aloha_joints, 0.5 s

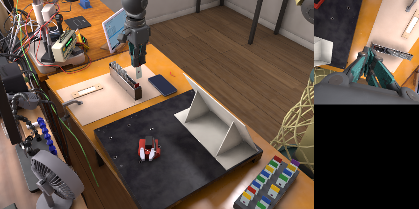R joints 156 60 7 104 -66 -66 21, 644 -572 218, 0 1 -100, -8 -100 -1, 0. Torso joints 605. Base. Camera 1157 195 824, -46 -59 -67, -78 62 -1
[2.730, 1.052, 0.123, 1.814, -1.151, -1.160, 0.371, 0.00, 0.605, 0.000, 0.000, 0.000]

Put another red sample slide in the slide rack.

[2.739, 1.110, 0.059, 1.780, -1.204, -1.144, 0.291, 0.00, 0.604, 0.000, 0.000, 0.000]
